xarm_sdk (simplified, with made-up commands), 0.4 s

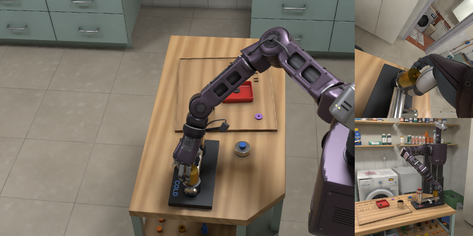R 472 -154 105, 0 -1 -100, 15 99 -2, 51, tips 13 8 105, 20 71 106, 5 71 105, -8 34 56, -18 33 49. Base. Camera 118 745 1319, 27 -64 -72, -94 -34 -6
arm.set_servo_cartesian([472.0, -153.5, 105.3, -179.1, -0.1, 171.2])
arm.set_gripper_position(533)
arm.move_thumb(12.9, 7.7, 104.7)
arm.move_index(20.0, 70.9, 105.6)
arm.move_middle(5.0, 70.8, 105.4)
arm.move_ring(-8.1, 33.8, 55.6)
arm.move_little(-18.2, 33.2, 49.1)
base.move(0.0, 0.0, 0.0)

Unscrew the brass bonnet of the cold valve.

arm.set_servo_cartesian([472.1, -150.8, 106.4, -179.9, -0.1, 150.5])
arm.move_thumb(12.7, 7.8, 104.7)
arm.move_ring(-8.1, 33.6, 54.8)
arm.move_little(-17.9, 33.3, 48.9)
base.move(0.0, -0.2, 0.0)
